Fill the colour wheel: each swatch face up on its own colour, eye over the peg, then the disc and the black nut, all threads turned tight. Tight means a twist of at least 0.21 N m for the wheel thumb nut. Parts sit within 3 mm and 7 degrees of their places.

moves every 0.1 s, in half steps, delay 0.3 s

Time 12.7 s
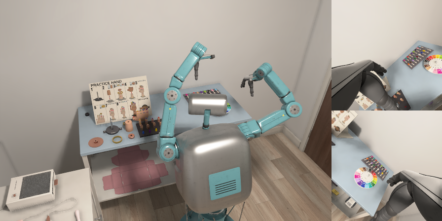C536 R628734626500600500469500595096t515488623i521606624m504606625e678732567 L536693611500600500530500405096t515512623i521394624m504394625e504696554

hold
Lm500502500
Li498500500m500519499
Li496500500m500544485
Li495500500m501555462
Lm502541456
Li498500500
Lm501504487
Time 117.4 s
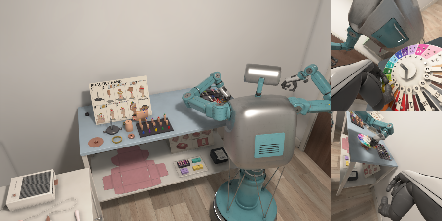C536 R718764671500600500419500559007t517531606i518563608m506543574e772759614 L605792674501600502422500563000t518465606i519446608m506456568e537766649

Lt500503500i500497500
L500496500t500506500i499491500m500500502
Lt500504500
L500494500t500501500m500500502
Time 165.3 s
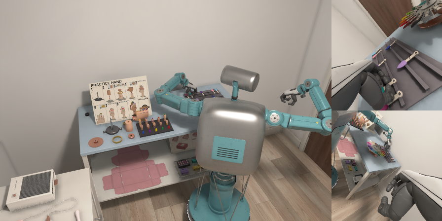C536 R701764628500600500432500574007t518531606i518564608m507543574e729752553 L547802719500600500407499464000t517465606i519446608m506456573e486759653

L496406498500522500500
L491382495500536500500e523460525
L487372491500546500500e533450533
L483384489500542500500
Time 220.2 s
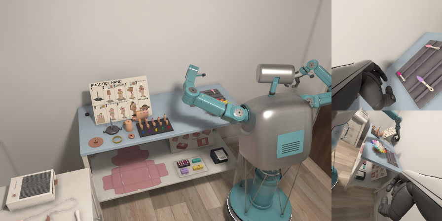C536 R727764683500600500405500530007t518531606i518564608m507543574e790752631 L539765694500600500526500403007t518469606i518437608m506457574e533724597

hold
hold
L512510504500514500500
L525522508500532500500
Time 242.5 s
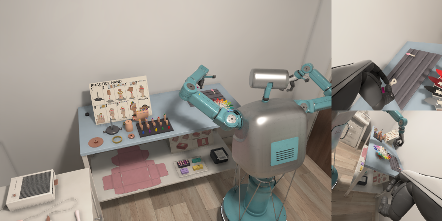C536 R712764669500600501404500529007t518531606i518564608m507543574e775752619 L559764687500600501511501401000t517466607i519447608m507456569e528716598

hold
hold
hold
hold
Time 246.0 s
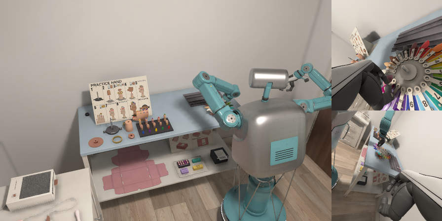C536 R712764670500600500404500529007t518531606i518564608m507543574e775752619 L587790648499600499595500469000t517466607i519447608m507456569e552709617

L500506500
hold
hold
L500500500t500499500i500501499
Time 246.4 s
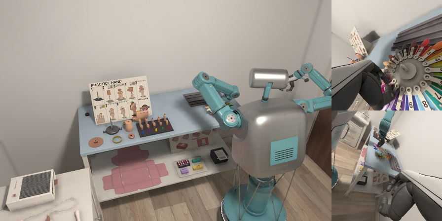C536 R712764670500600500404500529007t518531606i518564608m507543574e775752619 L586792648499600499595500468000t517466606i519447608m507456569e551710618

Lt500500501i500500501
L500498500t500501500i500499500
L500496500t500502500i500498500
Lt500504500i499495500m500500501
L500496500t500506501i499491499m500500502
Lt500503500
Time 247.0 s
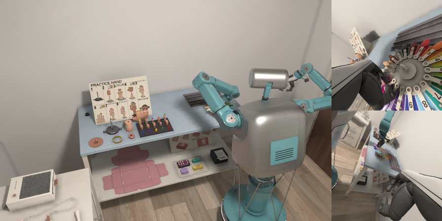C536 R712764670500600500404500529007t518531606i518564608m507543574e775752619 L586792648499600499595500468000t517466607i519447609m507456569e551710618

L500494500t500500499m499500502
L500482500m499500502
L499462502500502500500t500499500m500500502
L498436508500516500500m500500502
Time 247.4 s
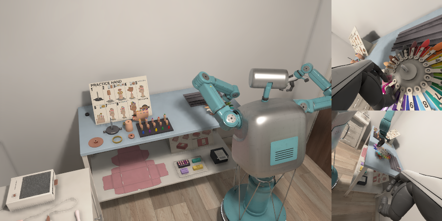C536 R712764670500600500404500529007t518531606i518564608m507543574e775752619 L586791648499600499595500468008t517471607i518439607m507456571e551710617

L497416519500536500500m500500502
L492412546500556500500e461474444
L489422571503568499500
L489440571503558499500
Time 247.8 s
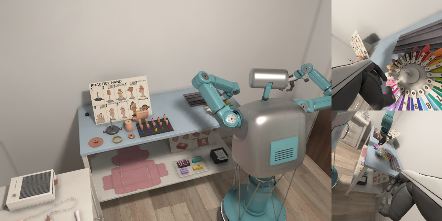C536 R712764670500600500404500529007t518531606i518564608m507543574e775752619 L586783649500600499593500464008t517470607i518437607m506456573e549706614

L491462556500540500500
L495482531500520500500
L499494511
hold
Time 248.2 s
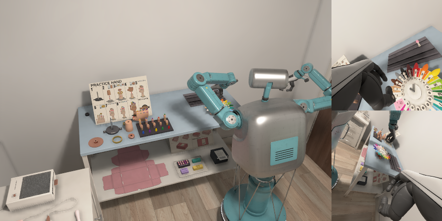C536 R712764670500600500404500529007t518531606i518564608m507543574e775752619 L584766661500600500570500429007t517469607i518437607m506456574e541704604

hold
B501501499
B509505489
B522511472
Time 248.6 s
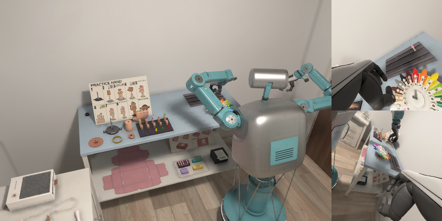C536 R712764670500600500404500529007t518531606i518564608m507543574e775752619 L584764665500600500564500423007t517469607i518437607m506456574e540705604

B535517457
B541521450
B538520453
B528515465
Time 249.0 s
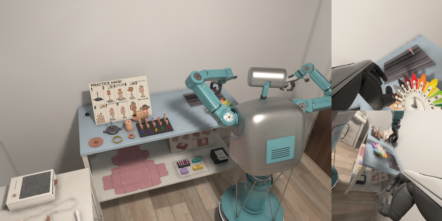C536 R714764671500600501406500534007t518531606i518564608m507543574e774752618 L586764673500600500559500419007t517469607i518437607m506456574e539705612

B513507483
hold
hold
hold
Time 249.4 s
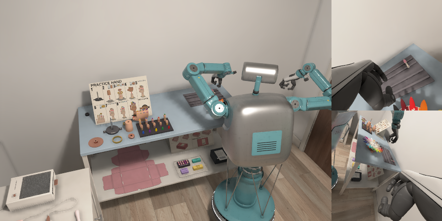C536 R717764676500600500411500546007t518531606i518564608m507543574e770752614 L590764694500600500549500413007t517469607i518437607m506456574e536705640

hold
hold
hold
L502508519500514500500
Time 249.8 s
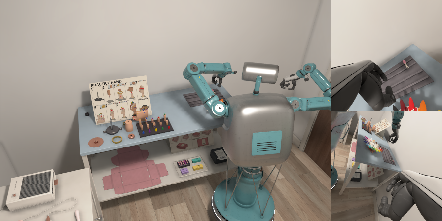C536 R718764675500600500411500546007t518531606i518564608m507543574e770752614 L591764693500600500549500413007t517469607i518437607m506456574e537705641

L503518542500530500500
L507532566500550500500
L509540583500566500500
L509546588500574500500e477554518
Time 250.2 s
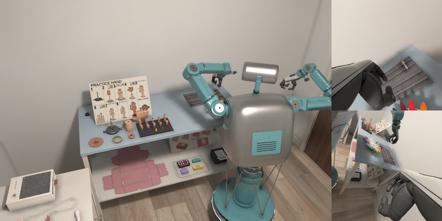C536 R718764675500600500411500546007t518531606i518564608m507543574e770752614 L591765696500600500543500410007t517469607i518437607m506456574e536706641

L507546582503578499500e486554520
L507542573503578499500
L507542566501578498500
L506542559501578498500
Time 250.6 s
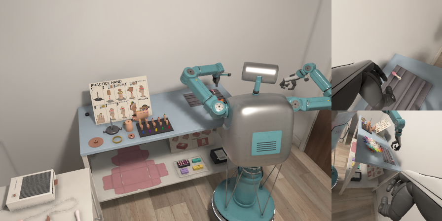C536 R717764675500600500411500546007t518531606i518564608m507543574e770752614 L593774713499600499496499400007t517469607i518437607m506456574e532716646

L505542552501576498500
L503540542503576499500
L503542533503576499500
L504548522501568498500
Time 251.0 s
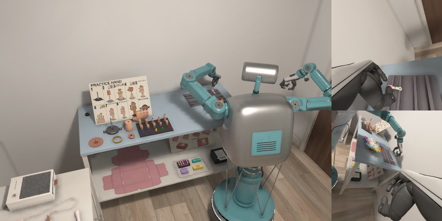C536 R717764675500600500411500546007t518531606i518564608m507543574e770752614 L594783726499600499443499418007t517469607i518437607m506456574e532729652

L502552514501554498500
L501544507502530501500e532526516
L499532502
L500516500502502501500
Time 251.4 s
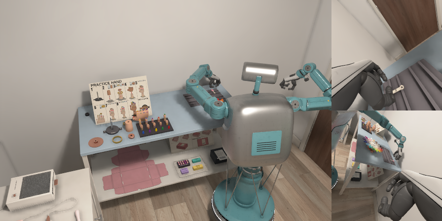C536 R717764675500600500411500546007t518531606i518564608m507543574e770752614 L595792732501600499410500457007t517469607i518437607m506456574e541744660

L500506500
hold
hold
hold
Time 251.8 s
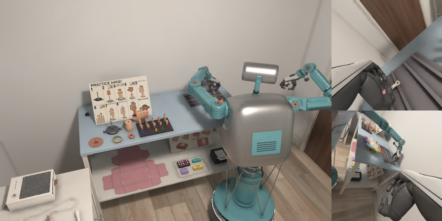C536 R717764675500600500411500546007t518531606i518564608m507543574e770752614 L595798733500600500406500465007t517469607i518437607m506456574e545748662

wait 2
L498510499500498500500
L496522498
L497524496499498502500
L501518498
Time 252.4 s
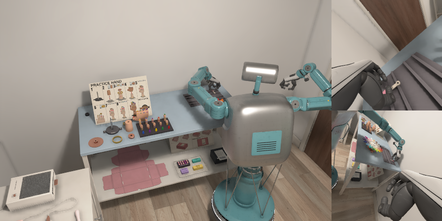C536 R717764675500600500411500546007t518531606i518564608m507543574e770752614 L595798733500600500406500465007t517469607i518437607m506456574e545748662

L500510500
hold
hold
L500500500
